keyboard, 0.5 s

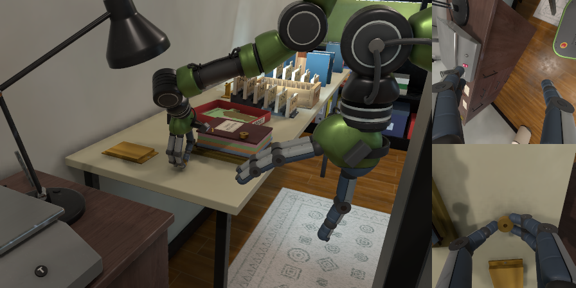R -80 459 964, 0 100 0, -44 0 -90, 17, tips 0 -17 144, 12 17 146, -12 18 146. L 108 273 448, -59 81 6, 81 59 -6, 126, tips 0 75 145, 12 -74 147, -12 -74 147. Base. Camera 1286, 1 39 92, 100 -3 0

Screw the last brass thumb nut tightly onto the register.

R> d16 r52 w23 q14 x15
